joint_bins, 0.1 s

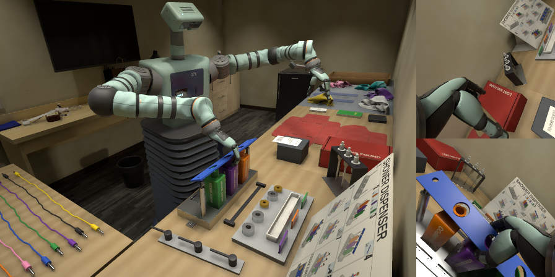R joints 78 65 -77 114 72 -69 84, 515 -156 145, -2 2 -100, 97 24 -1, 22, tips 13 23 103, 21 55 104, 5 60 104. L joints 75 81 -54 98 100 -77 54, 569 329 282, 0 0 -100, -100 10 0, 55, tips 13 8 104, 13 -83 106, 5 -37 62. Torso joints 255. Base. Camera 1030 -656 544, -71 58 -40, 65 76 -6

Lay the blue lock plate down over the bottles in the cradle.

128 128 128 128 128 128 128 76 128 127 128 128 130 128 128 130 128 128 128 128 128 128 128 128 176 128 128 128 128 128 128 128 128 128 128 128 128 128
